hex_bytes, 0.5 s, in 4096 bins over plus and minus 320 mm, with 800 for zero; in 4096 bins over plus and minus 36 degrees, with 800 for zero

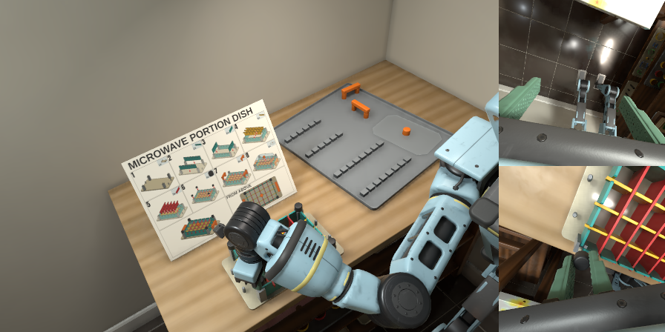R -80 805 443, 0 100 1, 38 -1 92, 21. L 399 657 48, 0 100 0, -59 0 81, 110. Base. Camera 905, -9 70 71, 99 13 0

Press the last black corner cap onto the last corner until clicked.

8047F1813800800800FFF800800800800800800000800800800
